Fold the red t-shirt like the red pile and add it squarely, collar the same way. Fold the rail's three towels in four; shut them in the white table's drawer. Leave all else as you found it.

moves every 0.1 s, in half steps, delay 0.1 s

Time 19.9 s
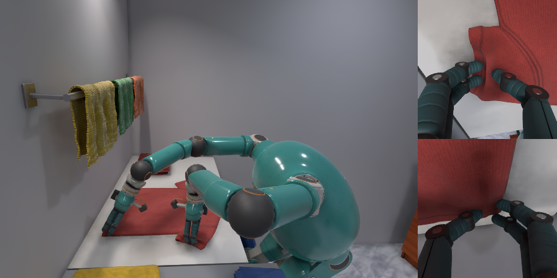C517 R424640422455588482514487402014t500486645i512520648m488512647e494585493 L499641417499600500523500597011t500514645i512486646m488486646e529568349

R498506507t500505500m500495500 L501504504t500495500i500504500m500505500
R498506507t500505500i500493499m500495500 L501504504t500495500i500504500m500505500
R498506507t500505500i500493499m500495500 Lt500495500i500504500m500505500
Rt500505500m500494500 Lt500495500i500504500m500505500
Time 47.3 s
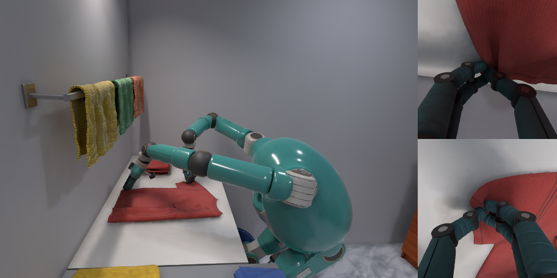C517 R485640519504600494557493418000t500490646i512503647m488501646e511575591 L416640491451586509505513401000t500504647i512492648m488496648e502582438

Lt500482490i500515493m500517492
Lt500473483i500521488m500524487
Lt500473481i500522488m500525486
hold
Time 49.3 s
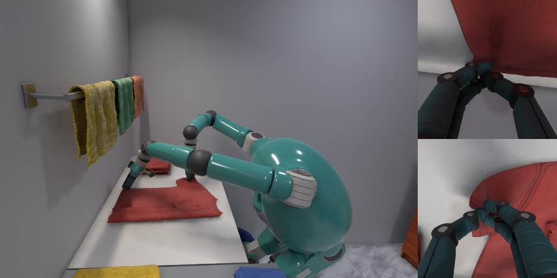C517 R485632515500600499549499413000t500491646i512503647m488500646e508571586 L416637489451587509505513401000t500497643i512498645m488501646e502580436

R503476476506512504500 L499490490504500499500t500508502i500497501m500495500
R503476472508512504500 L501490491i500497502m500494501
R503476470506514504500 L503490489504500499500t500507501i500497501m500494501
R503480470506514504500 L503492489m500496501
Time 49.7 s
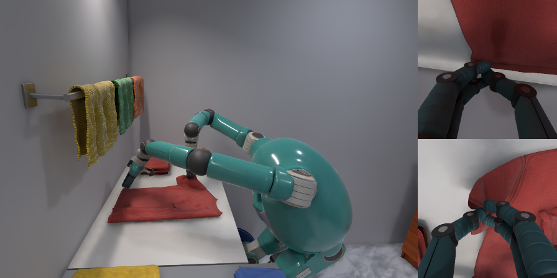C517 R486627510498600504541505409000t500491646i512503647m488500646e504568580 L416635487451586511505515401000t500501644i512496646m488499646e502578433

R503484470506514504500 L501494489504500499500t500504501
R503488472506516504500 L501496489504500499500t500503500i500499500
R504490473506516506500 L502498487504500499500
R504492473506514506500 L503498489504500499500i500499500
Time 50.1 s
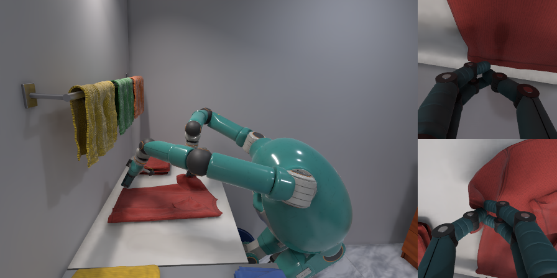C517 R487623503495599509529510405000t500491646i512503647m488499646e500565572 L416633485452586514505518402000t500502643i512496646m488499646e501576428

R502494474504512507500 L501498489504500499500t500503501m500496501
R501496478504512505500 L501498491
R502496480504512505500m500480488 L501498491503500501500t500504501i500499501
R502496480502510506500e494488477 L499498492504500501500
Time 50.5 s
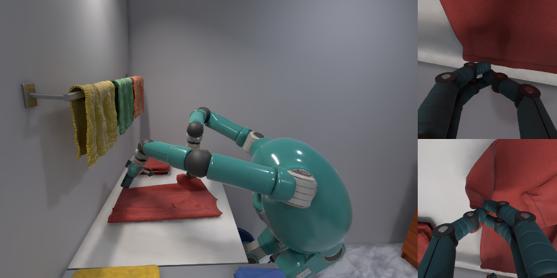C517 R487622498492599513519515403000t500491646i512503647m488499646e497563564 L417633483452586516505521402000t500502642i512497645m488499645e501575424

R503498482501510504500e496486476 L499498492m500495502
R503500484503508503500 L502500493t500504501i500498501
R501500491 Lm500494502
R499500498500502500500 Lt500504501
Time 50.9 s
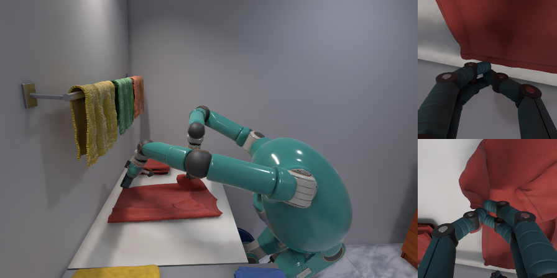C517 R488621494489598516511517402000t500491646i512503647m488499646e496561559 L417632481452586518505523403000t500503642i512497645m488499645e501575421

Lt500505501
hold
Li500498501m500493502
hold
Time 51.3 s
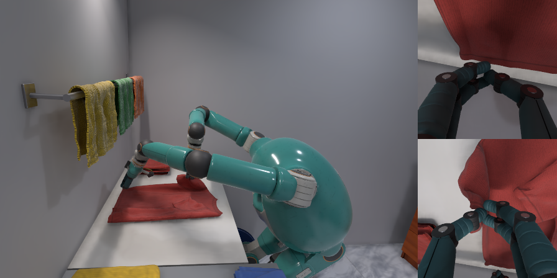C517 R488621494490598516510517402000t500491646i512503647m488499646e496561559 L417632481452586517505523403000t500505642i512496646m488497646e501575421

Lt500494498i500505498m500504498
Lt500489495i500508496m500509496
L500500506t500498498i500500498m500502498
L500500513498500501500t500514502i500487501m500487501
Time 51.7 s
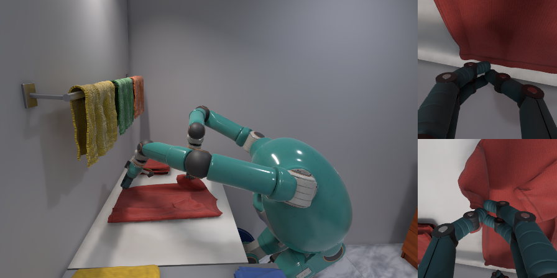C517 R488621494490598516510517402000t500491646i512503647m488499646e496561559 L417632481452586517505523403000t500504642i512497646m488496646e501575421

L500500519496500501500t500523504i500481502m500480502
L500502519496498501500i500482502m500481502
L500502519496498501500t500511502
L500502519494500500500m500495500
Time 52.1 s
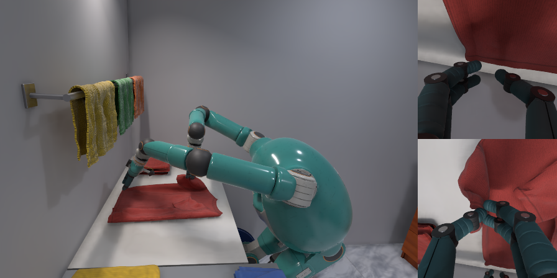C517 R488621494490598516510517402000t500491646i512503647m488499646e496561559 L417632484451586515506521402025t500522645i512481647m488480647e501575426

L499504517494500500500t500501500m500499500
L499506517494500502500t500499500
L500506513494500502500
L499506511494500502500
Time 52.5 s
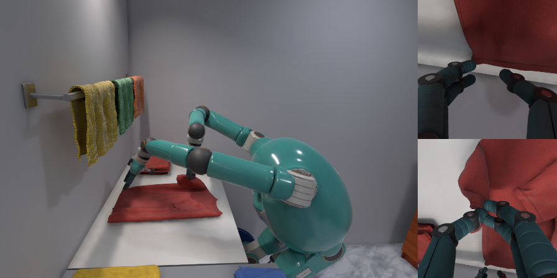C517 R488621494490598516510517402000t500491646i512503647m488499646e496561559 L417633488451586512506517402033t500526645i512476647m488476647e502577432

L498510507496500501500m500501499
L499514504496500499500t500499500i500501499
L499516503
L501518502498500501500
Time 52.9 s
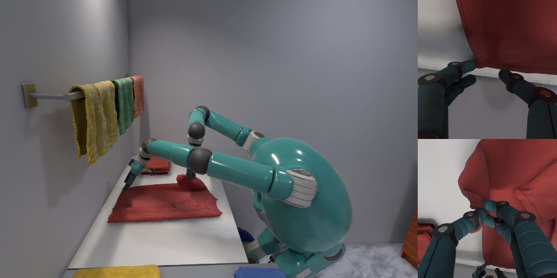C517 R488621494490598516510517402000t500491646i512503647m488499646e496561559 L417635490451587508506513401031t500525645i512476647m488477647e502578436

L501518502498500501500
L501516502
L501516502497502499500
L500514500
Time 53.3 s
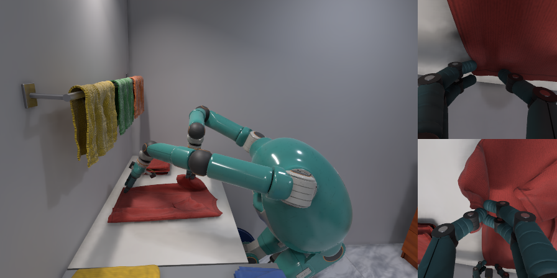C517 R488621494490598516510517402000t500491646i512503647m488499646e496561559 L417639490451587507506512401030t500524645i512477646m488477646e502581438

L500508500
hold
Li500500501
hold
Lt500496501i500504501m500504501
L499504496m500504500
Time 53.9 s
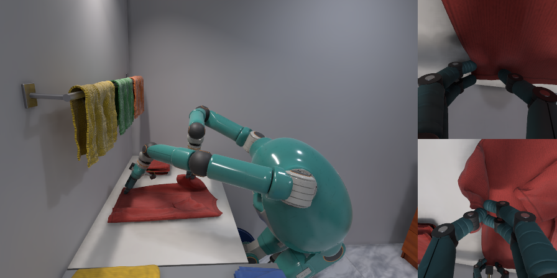C517 R488621494490598516510517402000t500491646i512503647m488499646e496561559 L417640490451587507505511401030t500524645i512477646m488477646e502582438

L500504494t500495500i500505500m500505500
L499506492t500494500i500506500m500506500
L499506490t500494499i500507499
L501506489t500494500m500505500
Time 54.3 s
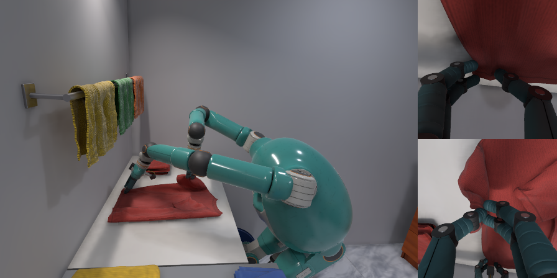C517 R488621494490598516510517402000t500491646i512503647m488499646e496561559 L417640490451587507505511401019t500518646i512479647m488483647e502581437

L501506491t500495500i500507499m500506500
L501506491t500495500
L501504491t500495500i500506500m500505500
L499504490t500495500i500506500m500506500
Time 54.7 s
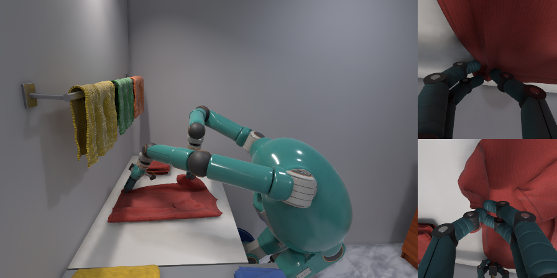C517 R488621494490598516510517402000t500491646i512503647m488499646e496561559 L417640488451587507505511401008t500511646i512483647m488489647e502580435

L499504490t500495500i500506500m500506500
L501506491t500495500i500507500m500506500
L502506493t500495500i500507499m500506500
L500506494t500495500i500508499m500506500
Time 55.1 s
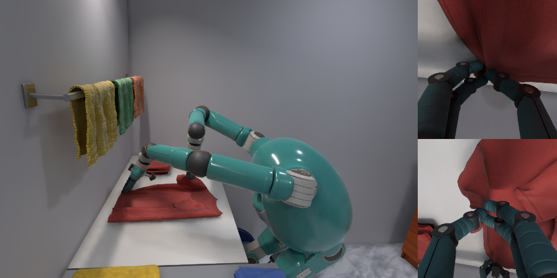C517 R488621494490598516510517402000t500491646i512503647m488499646e496561559 L417640487451587508505511401000t500506646i512486648m488495647e501580433

Li500508498m500505499
Li500508499
hold
Li500508499
Li500509499
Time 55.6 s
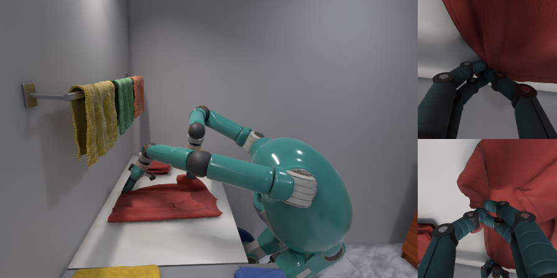C517 R488621494490598516510517402000t500491646i512503647m488499646e496561559 L417640487451587508505511401000t500504647i512491648m488497648e501579433

hold
Lt500490495i500509496m500508496
L498508494t500480489i500517491m500516492
L498504494t500472481i500524486m500523486
L501496496500500500500t500472481i500524486m500524486
L501488496503500501500t500474482
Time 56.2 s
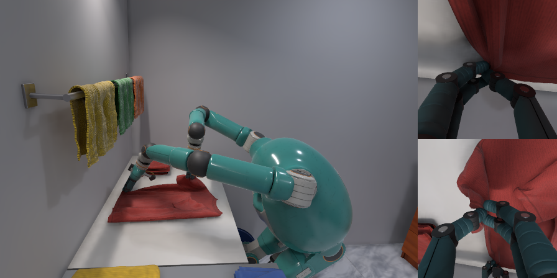C517 R488621494490598516510517402000t500491646i512503647m488499646e496561559 L417640486451587507505511401000t500500645i512494647m488499647e501579433

L501484496504500501500t500477485i500521489m500520489
L500482494504500501500t500483490i500516492m500515493
L499482490506500498500t500488493i500512494m500510495
L499482485508500497500
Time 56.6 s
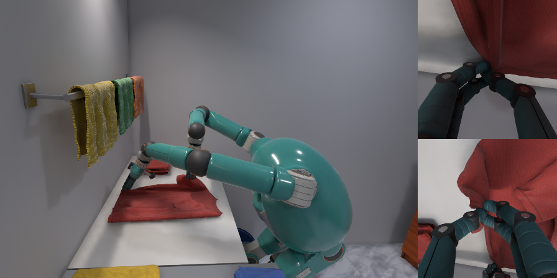C517 R488621494490598516510517402000t500491646i512503647m488499646e496561559 L417636485451586510505514401000t500500645i512494647m488499647e501577430

L501486485508500497500
L501490485508500497500
L501494485508500499500
L501496485506500500500
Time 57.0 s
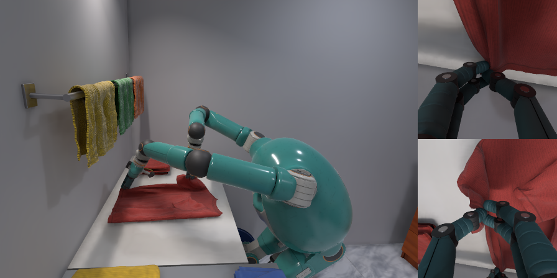C517 R488621494490598516510517402000t500491646i512503647m488499646e496561559 L417633482452587515505520402000t500501645i512495647m488499647e501575424

L500496487504500501500
hold
L499500498502500499500
hold
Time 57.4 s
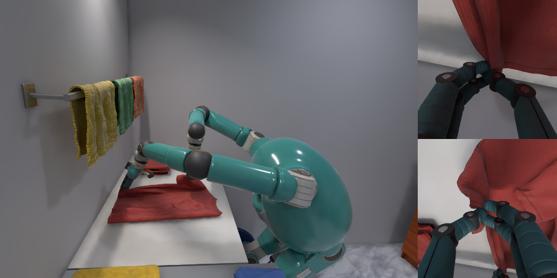C517 R488621494490598516510517402000t500491646i512503647m488499646e496561559 L418633480452586518505523403000t500501645i512495647m488499647e501575419

L500500500
hold
R501500497 L500500500
R501500491501502502500 L501500496502500499500
R501502485504506505500 L501500491504500501500
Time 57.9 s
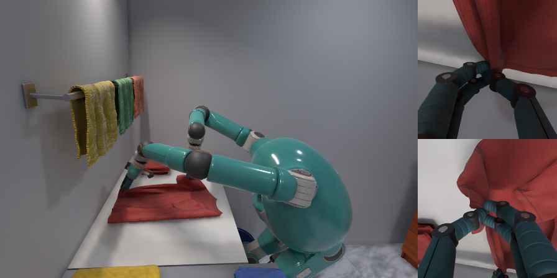C517 R488621493489598516510517402000t500491646i512503647m488499646e496561559 L418633480452586518505523403000t500501645i512495647m488499647e501575419

R503502482504506505500 L500502487506502500500
R504502480504506505500 L500502487508502499500
R503504478504508505500 L500500487508502499500
R504506475504508507500 L502500487508502499500
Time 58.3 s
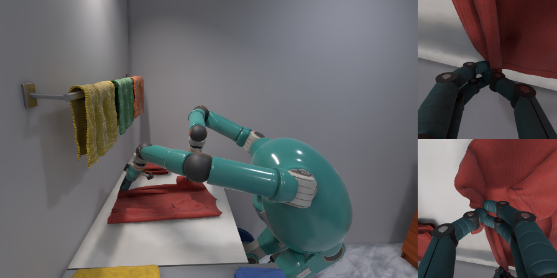C517 R489622489487597520505520402000t500491646i512503647m488499646e495560553 L418633477452585523504528404000t500501645i512495647m488499647e501575415

R504506475504510507500 L501502485510502499500
R504508473504510507500 L501502485510504499500
R503510472504510507500 L501502483510504499500
R505512471505510509500 L501504485510502499500
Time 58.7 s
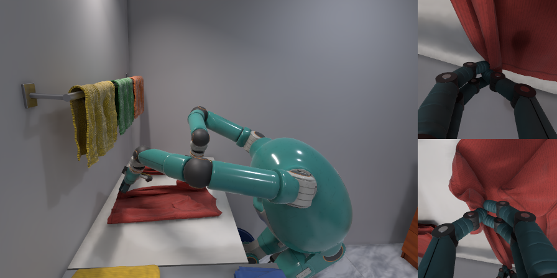C517 R489623484483596524497524403000t500491646i512503647m488499646e493560545 L418633474454583530502535406000t500501645i512495647m488499647e501576408

R506512473503510509500 L499504485512502498500
R504514475503510508500 L501504485512504498500
R503516476503508508500 L501506485510504499500
R503518478504508507500 L500506487511502501500
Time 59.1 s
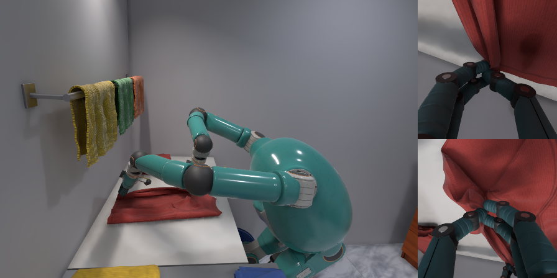C517 R490626478479594528487526404000t500491646i512503647m488499646e492560535 L418634471455581538501543410000t500501645i512495647m488499647e502579402

R504518480504508507500 L500508487510502499500
R504518482502508506500e502500468 L501506489508502499500
R503518484502506506500 L501506489508502499500
R502516487502504506500 L501506491508502499500
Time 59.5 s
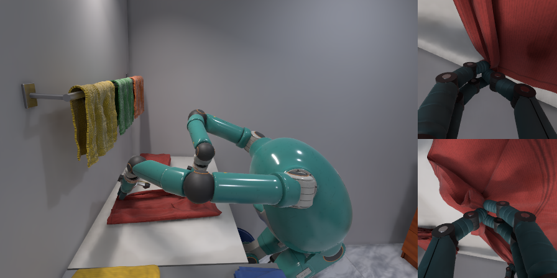C517 R491630473477592532481528406000t500491646i512503647m488499646e492561527 L418635468456578544500549413000t500501645i512495647m488499647e503582397

R503516489501506504500 L499506492506502500500
R503512489501504504500 L499506496504502501500
R500506494501502502500 L499504498
hold
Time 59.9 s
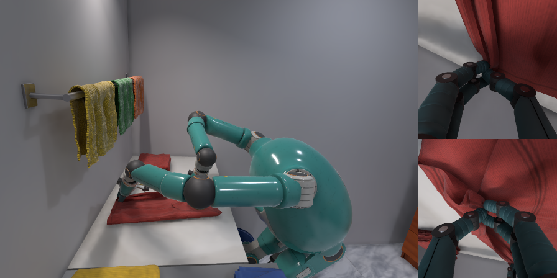C517 R492633471475591534477528407000t500491646i512503647m488499646e492562522 L418636467457576548498553415000t500501645i512495647m488499647e503584394

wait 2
L500500500
R501500497 L501500502
R502502493 L499498504
R503502491 L498498507
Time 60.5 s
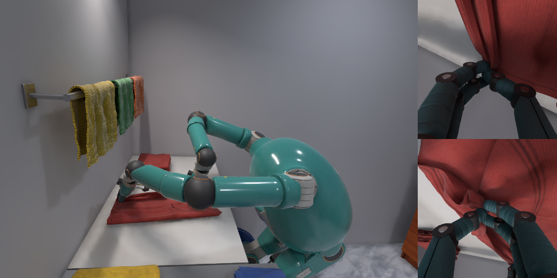C517 R492633471475591534476528407000t500491646i512503647m488499646e492562522 L418636467457576548498553415000t500501645i512495647m488499647e503584394

R503502489 L496498508
R502500487 L497496509
R502502487 L497496509
R502502487 L499496509
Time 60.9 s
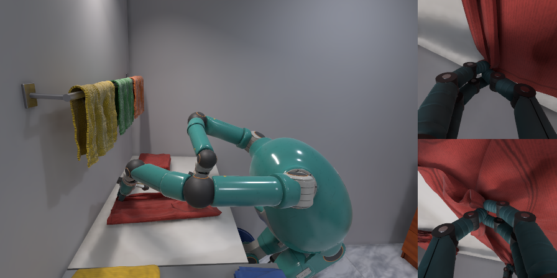C517 R492634468475591534476528407000t500491646i512503647m488499646e492563519 L418636469457576548498553415000t500501645i512495647m488499647e503584396

R503502489 L498498507
R503500491 L498498507
R501500491 L497498505
hold
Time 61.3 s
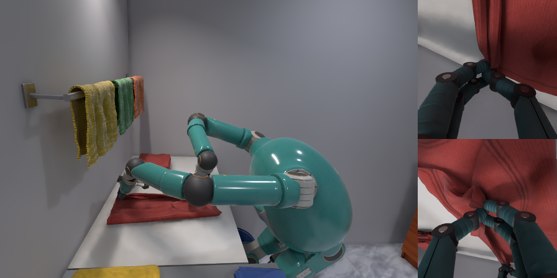C517 R493634466475591534476528407000t500491646i512503647m488499646e493563517 L417635470457576548498553415000t500501645i512495647m488499647e502584397

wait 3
L500500500t500491495i500509496m500508496
Lt500504498i500498498m500496498
L500498500t500517500i500486499m500482500
Lt500518500i500482500m500485499
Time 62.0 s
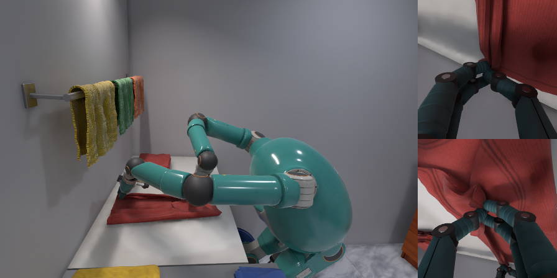C517 R493634465475591534477528407000t500491646i512503647m488499646e493563516 L417635471457576548498553415000t500503644i512495646m488497646e502584397

Lt500519502m500482501
hold
hold
hold
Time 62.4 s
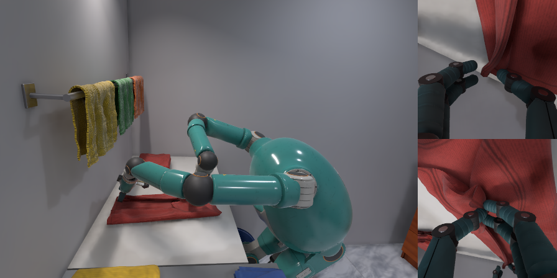C517 R493634465475591534476528407000t500491646i512503647m488499646e493563516 L417635471457576548498553415028t500523646i512478646m488478647e502584397

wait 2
L500498500
L500496500
hold
L501498502
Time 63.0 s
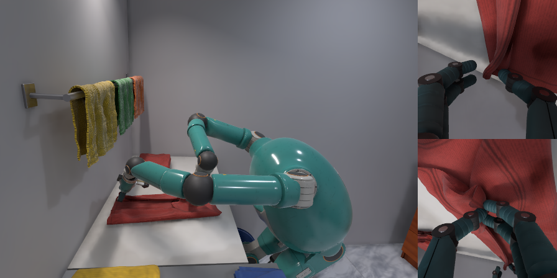C517 R493634465475591534476528407000t500491646i512503647m488499646e493563516 L417634471457576548498553415030t500524646i512477647m488477647e502584397

L500498500
L500498500
L500494500497500499500
L501488497494498500500e500480506
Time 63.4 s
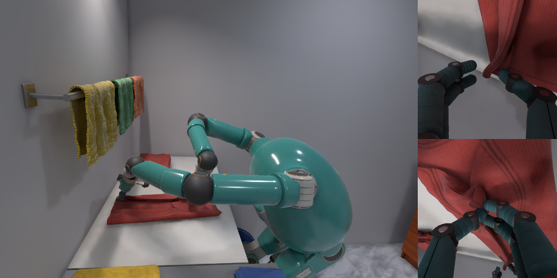C517 R493634465475591534476528407000t500491646i512503647m488499646e493563516 L417634471457576548498553415030t500524646i512477647m488477647e502584397

L505484496489498499500e499470511
L505480496485496501500
L503478497483496499500
L503476497480496498500
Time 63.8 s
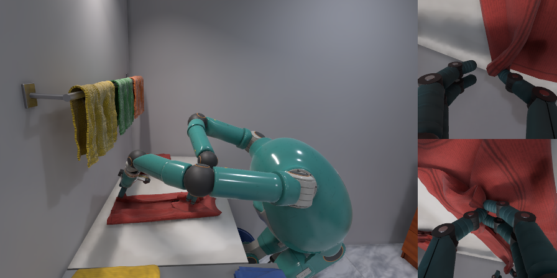C517 R493634465475591534476528407000t500491646i512503647m488499646e493563516 L418630470456580540500545411030t500524646i512477647m488477647e502578399

L503472501478494499500
L506472504478494499500
L506474506480496496500
L506478506482498496500
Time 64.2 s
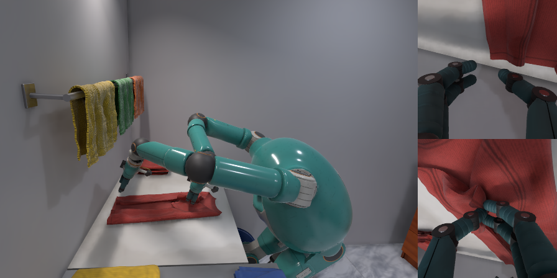C517 R493634465475591534476528407000t500491646i512503647m488499646e493563516 L419624470456586526504531405030t500524646i512477647m488477647e502571406

L504480507486498496500
L504482505489496497500
L504488505491498499500
hold
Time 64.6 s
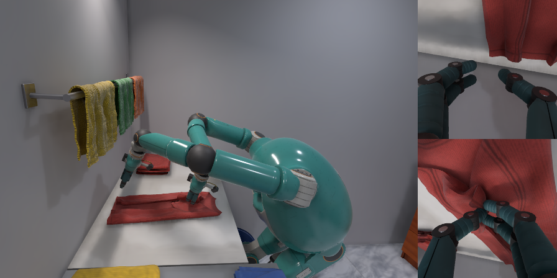C517 R493634465475591534476528407000t500491646i512503647m488499646e493563516 L420620471458589516507521402030t500524646i512477647m488477647e503568414

L500500500497500499500
hold
L500500500
Rt500525485i500480488m500484490 L504498492
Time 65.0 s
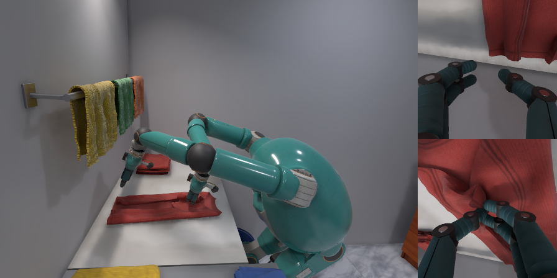C517 R493634465475591534477528407000t500491646i512503647m488499646e493563516 L420620471458590514507519402030t500524646i512477647m488477647e503567416

Rt500510493i500495495m500500496 L510492480498504501500
Rt500492499i500513499m500517500 L514488472496506499500
R500498500t500485500i500519500m500520501 L515486470495508497500
R500496500t500482501i500520500m500523501 L519486468495508497500
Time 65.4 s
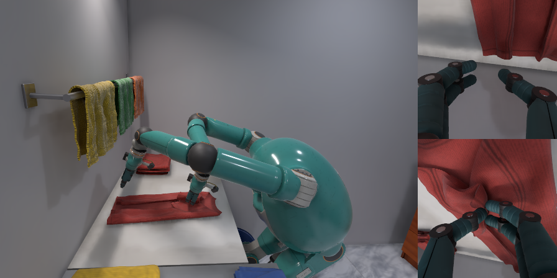C517 R493634465475591534476528407002t500489644i512508646m488507645e493563516 L423618467459590514504517401030t500524646i512477647m488477647e503565411

Rt500489501i500512500m500514501 L520486464495508497500
R500496500t500497500i500504500m500506500 L521484461493510498500
L522484459493510498500
R500498500t500501500 L525484456493510498500
